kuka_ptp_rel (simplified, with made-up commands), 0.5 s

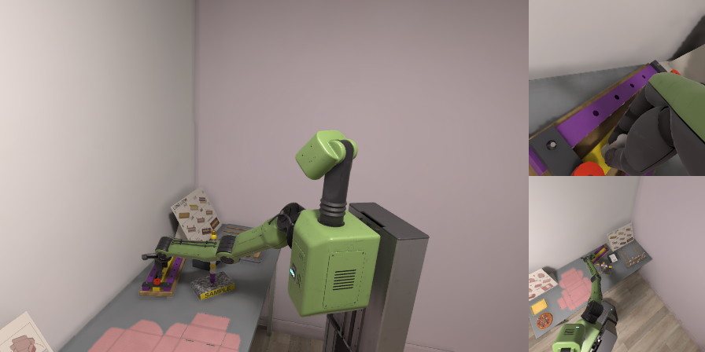R joints 34 40 42 -63 63, 504 -637 61, 2 -2 -100, 14 -99 2, 0, tips 13 36 124, 16 55 125, 7 45 63, -10 43 56. Torso joints 736. Base. Camera 420 694 895, -26 -93 -26, -97 25 6

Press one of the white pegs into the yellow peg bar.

PTP_REL {A1 0.03, A2 0.97, A3 3.87, A4 -5.90, A5 2.63}
GRIP(0.5)
SET_thumb({thumb_x -3.2, thumb_y -13.6, thumb_z 3.3})
SET_index({index_x -1.8, index_y 11.9, index_z 3.5})
SET_base({forward 0.2, left 0.0, turn_left 0.04})
